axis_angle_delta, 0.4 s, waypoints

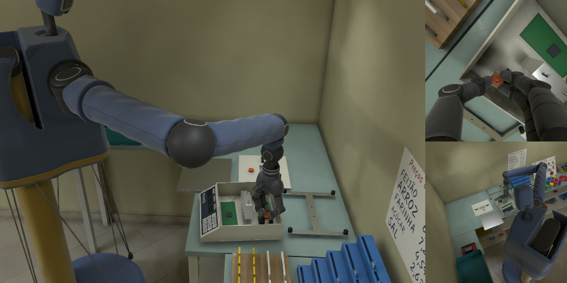R 625 -602 87, 1 0 -100, -21 98 -1, 12, tips 0 -18 175, 15 15 177, -15 17 178. Base. Camera -78 -1553 1048, 39 78 -49, 89 -45 -1

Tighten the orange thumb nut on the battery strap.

position: -0.1 0.1 0.0; rotation: 0.01 -0.01 -1.00 45.1; gripper: 0.0; thumb: 0.0 0.8 -0.4; index: 0.0 -0.6 -0.2; middle: 0.0 -0.7 -0.2
base: 0.0 0.0 0.0
